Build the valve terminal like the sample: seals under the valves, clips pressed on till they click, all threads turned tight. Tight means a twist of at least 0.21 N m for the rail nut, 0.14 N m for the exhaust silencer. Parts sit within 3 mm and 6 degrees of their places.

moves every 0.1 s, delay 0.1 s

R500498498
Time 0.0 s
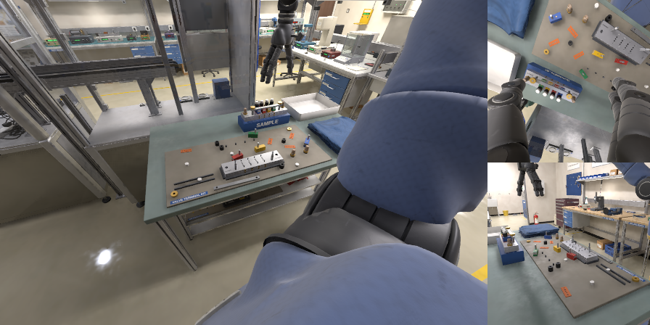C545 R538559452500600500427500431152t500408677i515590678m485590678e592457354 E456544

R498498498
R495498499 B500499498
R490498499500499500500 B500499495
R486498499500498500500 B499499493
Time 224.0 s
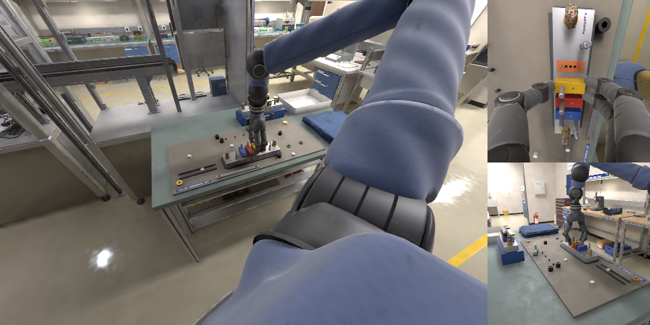C545 R512627407500600500536500407049t500465676i515537678m485537678e605494376 E452544

R500501499
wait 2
Rt500509498i500492499m500492499
Rt500499500i500499500m500499500
Rt500498500i500501500m500501500
Rt500498500i500503500m500503500
R500500499t500497500i500504500m500504500
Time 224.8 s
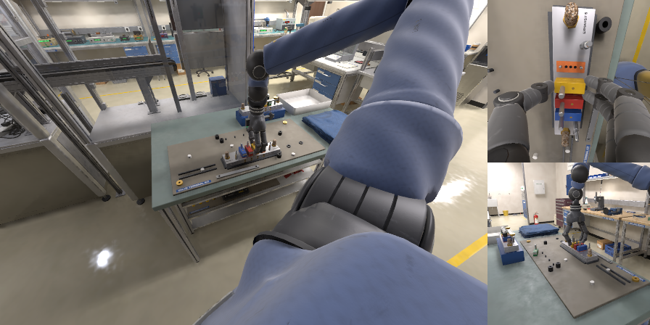C545 R512628408500600500536500407052t500463676i515538678m485538678e605495376 E452544

Rt500494500i500504500m500504500
hold
Ri500501500m500501500
hold
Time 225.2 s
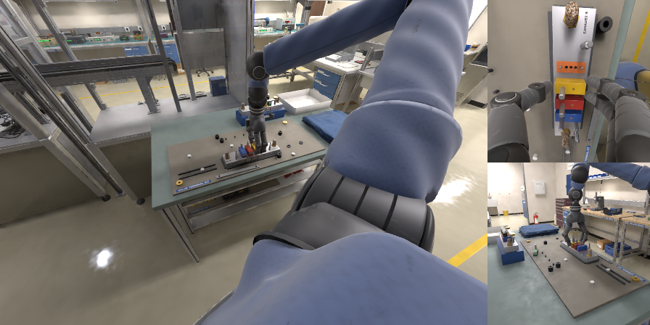C545 R512628408500600500536500407061t500458676i515542678m485542678e605495376 E452544

Ri500499500
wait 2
R500492498t500499500i500501500
R500484499500501500500
R499473504500505500500
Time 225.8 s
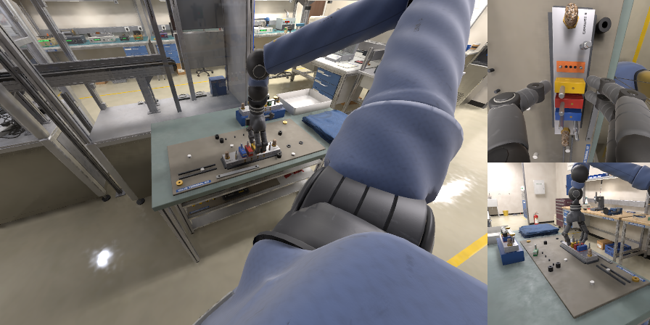C545 R513626407500600500536500407063t500457676i515542678m485542678e605494376 E452544

R499466512500512500500
R498469527500526500500
R498480540500539500500
R497494548500546500500
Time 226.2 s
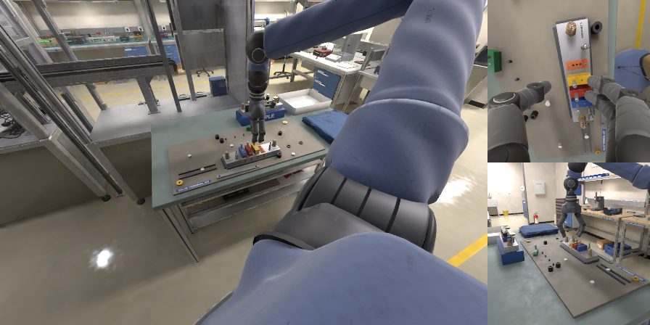C545 R512614416500600500509500400064t500456676i515543678m485542678e605490373 E452544

R497503550501549500500
R498508550501549499500
R498508550501549499500
R497507551502550500500
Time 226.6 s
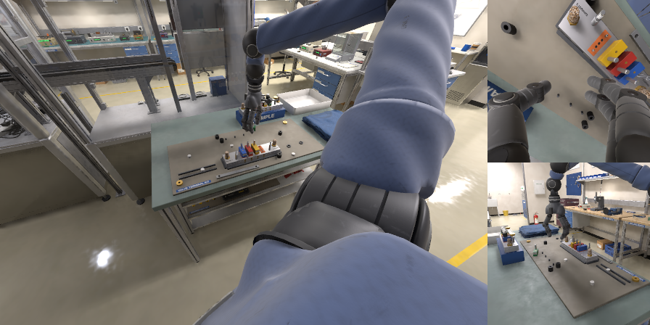C545 R511616437500600499441499419064t500456676i515543678m485542678e598493380 E452544

R497507550502549500500
R498507546502545500500
R498506541502540500500
R499504530502530500500
